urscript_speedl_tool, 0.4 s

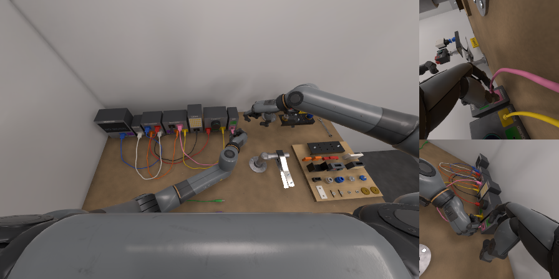R 209 507 409, -7 100 0, -89 -6 45, 25, tips 17 18 108, 27 75 109, 6 44 75, -13 40 67. L 130 619 426, -24 38 89, -97 -1 -26, 0, tips 25 -33 125, 25 -62 123, 6 -35 77, -12 -33 68. Base. Head 0 58. Camera 1486, 0 85 53, 100 0 0

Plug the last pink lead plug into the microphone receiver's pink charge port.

speedl(in_tool([-0.001, 0.000, 0.001, 0.00, 0.00, 0.00]), a=5) # right
rq_move(187) # right
set_thumb([0.000, 0.000, 0.000]) # right
set_index([0.000, 0.000, 0.000]) # right
set_middle([0.000, 0.000, 0.000]) # right
set_ring([0.000, 0.000, 0.000]) # right
speedl(in_tool([0.002, -0.003, 0.007, 0.00, 0.00, 0.00]), a=5) # left
rq_move(255) # left
set_thumb([0.000, 0.000, 0.000]) # left
set_index([0.000, 0.000, 0.000]) # left
set_middle([0.000, 0.000, 0.000]) # left
set_ring([0.000, 0.000, 0.000]) # left
set_base([0.000, 0.000, 0.000])
set_head([0.00, 0.00])
